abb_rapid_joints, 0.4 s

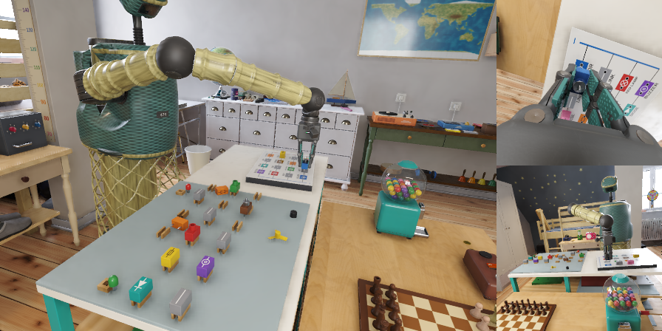R joints 106 1 66 71 -67 -74 -53, 820 199 88, 1 0 -100, -90 -43 -1, 22. Torso joints 523. Base. Camera 1306 -755 441, -59 73 -34, 77 64 5
MoveAbsJ [105.6,1.2,66.1,70.6,-67.0,-74.0,-52.6], vmax, fine, tool0;
g_MoveTo 21.7;
Set_torso [523.0];
Set_base [0.0,0.0,0.0];

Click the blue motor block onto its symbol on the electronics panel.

MoveAbsJ [105.5,1.2,65.9,70.7,-67.1,-73.7,-52.5], vmax, fine, tool0;
g_MoveTo 0.0;
